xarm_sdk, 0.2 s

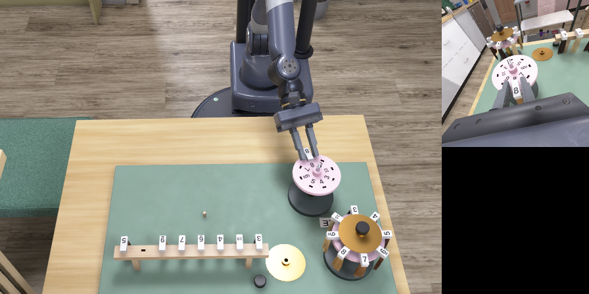R 578 70 144, 82 26 -51, 30 -95 0, 24. Base. Camera 1304 -160 1144, -60 1 -80, 1 100 0
arm.set_servo_cartesian([578.3, 70.5, 144.2, -179.8, -59.2, 17.2])
arm.set_gripper_position(185)
base.move(0.0, 0.0, 0.0)

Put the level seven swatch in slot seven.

arm.set_servo_cartesian([574.8, 69.5, 152.2, -179.8, -59.2, 17.1])
base.move(-0.1, 0.1, 0.0)
